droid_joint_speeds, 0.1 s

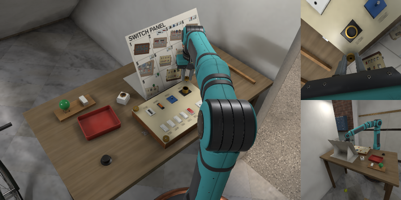R joints 52 -2 108 0 74 -6, 413 -443 904, 0 0 -100, 72 70 0, 24. Base. Camera -13 387 1710, 42 -55 -72, -78 -62 2

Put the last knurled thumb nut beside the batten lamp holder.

[0.00, 0.01, 0.03, 0.00, -0.04, 0.00, 0.87, 0.000, 0.000, 0.00]
